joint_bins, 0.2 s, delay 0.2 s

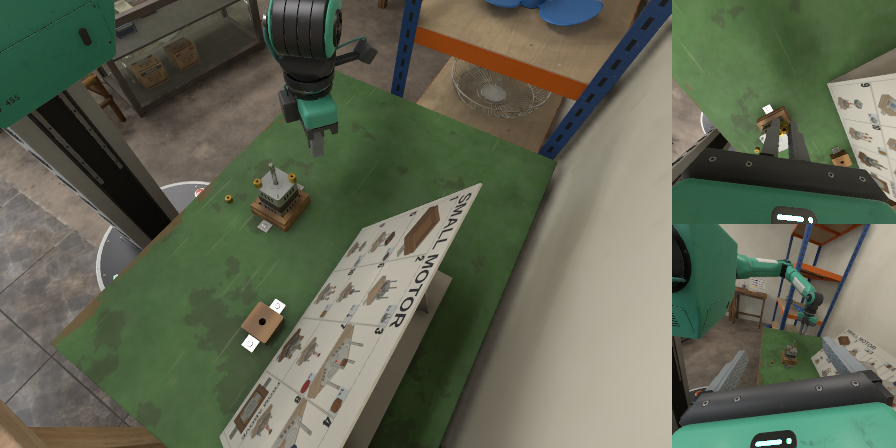R joints -26 49 44 133 -37 75 -82, 323 -309 329, 14 99 -7, 90 -10 42, 110. L joints 107 37 -115 110 -83 72 120, 540 156 161, 1 0 -100, 78 -62 0, 13. Torso joints 638. Base. Camera 795 -176 617, -27 42 -87, 84 54 0

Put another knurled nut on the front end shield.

128 128 127 128 128 128 128 255 125 123 126 139 122 123 167 0 128 128 128 128
